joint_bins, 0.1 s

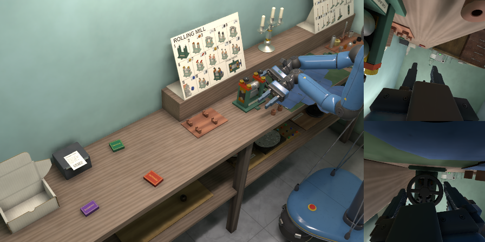R joints -25 25 47 81 -57 64, 534 196 63, 9 95 -28, -97 1 -25, 94. L joints -12 -6 97 -73 -99 -78, 403 362 112, 5 96 -29, -98 0 -17, 36. Torso joints 757. Base. Camera -397 1547 1224, 57 -48 -67, -64 -77 1

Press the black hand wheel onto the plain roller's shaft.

128 128 129 128 128 128 255 128 127 129 128 128 128 97 128 128 128 128
